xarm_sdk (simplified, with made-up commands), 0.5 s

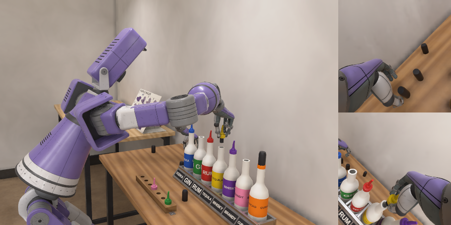R 584 -214 315, 0 0 -100, 98 22 0, 21, tips 15 26 124, 25 62 126, 6 63 125, -11 43 55. L 692 235 82, 0 0 -100, -97 25 0, 52, tips 15 -13 124, 24 -80 126, 6 -81 126, -10 -40 66. Base. Camera -205 -1298 703, 43 88 -22, 90 -43 2
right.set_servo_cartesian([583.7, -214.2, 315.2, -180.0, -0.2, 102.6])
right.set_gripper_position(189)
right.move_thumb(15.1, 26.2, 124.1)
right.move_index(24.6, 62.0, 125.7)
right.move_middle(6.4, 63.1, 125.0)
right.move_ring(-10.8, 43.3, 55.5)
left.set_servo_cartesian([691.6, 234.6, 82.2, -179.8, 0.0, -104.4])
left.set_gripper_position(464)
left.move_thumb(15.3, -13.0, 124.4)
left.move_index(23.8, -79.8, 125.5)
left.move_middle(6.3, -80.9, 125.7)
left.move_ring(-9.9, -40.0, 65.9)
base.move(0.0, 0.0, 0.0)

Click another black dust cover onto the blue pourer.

right.set_servo_cartesian([585.0, -211.6, 298.2, -180.0, -0.2, 103.1])
right.set_gripper_position(59)
right.move_thumb(18.0, 45.3, 118.2)
right.move_index(22.0, 50.7, 121.7)
right.move_middle(6.1, 55.8, 121.9)
right.move_ring(-10.8, 43.3, 55.4)
left.set_servo_cartesian([691.4, 234.8, 58.2, -179.8, -0.1, -104.4])
left.set_gripper_position(341)
left.move_thumb(15.4, -20.2, 124.4)
left.move_index(23.8, -72.3, 125.6)
left.move_middle(6.3, -72.1, 125.7)
left.move_ring(-10.0, -40.6, 65.3)
base.move(0.1, 0.0, 0.0)
